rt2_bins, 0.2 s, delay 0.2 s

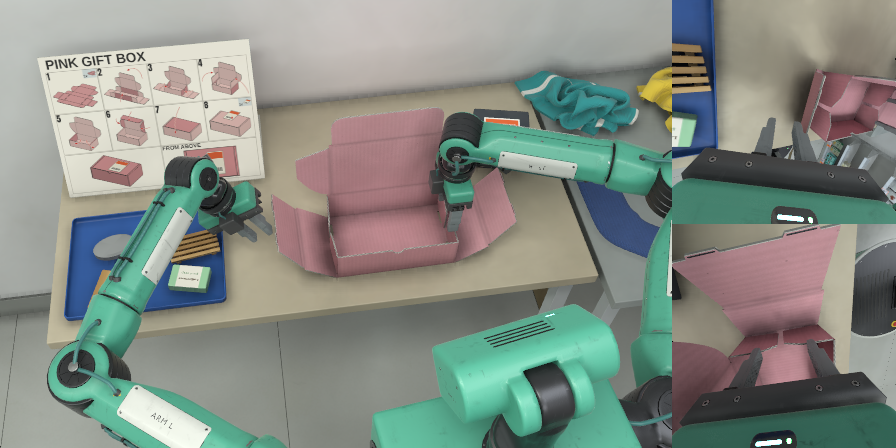R 608 -129 85, -1 0 -100, -99 10 1, 66. L 639 243 99, -5 -47 -88, -8 -88 47, 25. Base. Camera -208 282 1286, 57 -13 -81, -24 -97 -1

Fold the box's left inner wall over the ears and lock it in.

0 128 128 128 128 128 128 99 129 128 127 128 128 128 197 128 128 128
